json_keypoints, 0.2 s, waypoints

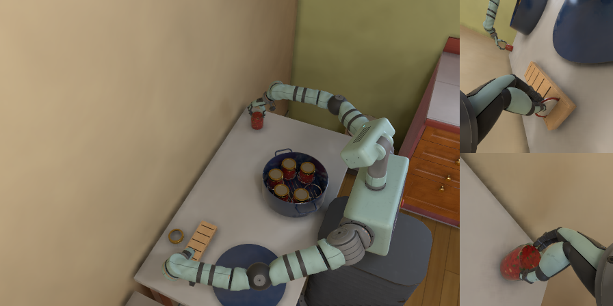R 682 -417 926, -1 0 -100, 100 9 -1, 53, tips 12 6 105, 18 71 105, 3 72 105. L 614 426 903, 28 0 -96, 0 100 0, 0, tips 13 -34 105, 18 -45 106, 3 -47 105. Base. Camera 105 937 2345, 32 -57 -76, -90 -44 -4
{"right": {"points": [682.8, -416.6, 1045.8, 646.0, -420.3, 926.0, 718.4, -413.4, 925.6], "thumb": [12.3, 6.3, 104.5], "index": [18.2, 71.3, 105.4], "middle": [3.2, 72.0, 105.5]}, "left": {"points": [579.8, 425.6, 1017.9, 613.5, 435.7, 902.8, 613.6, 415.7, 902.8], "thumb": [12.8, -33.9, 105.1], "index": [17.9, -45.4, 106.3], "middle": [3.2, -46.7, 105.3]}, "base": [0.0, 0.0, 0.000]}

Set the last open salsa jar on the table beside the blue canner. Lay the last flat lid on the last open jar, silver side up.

{"right": {"points": [683.1, -412.9, 1057.9, 654.2, -415.8, 938.1, 710.7, -410.4, 937.8], "thumb": [14.4, 32.4, 100.5], "index": [16.9, 54.0, 103.5], "middle": [3.2, 64.9, 104.4]}, "left": {"points": [580.3, 425.4, 1017.8, 614.0, 435.5, 902.6, 614.1, 415.5, 902.6], "thumb": [13.7, -41.1, 102.3], "index": [17.2, -39.9, 104.4], "middle": [3.4, -45.5, 104.7]}, "base": [0.0, 0.1, 0.000]}
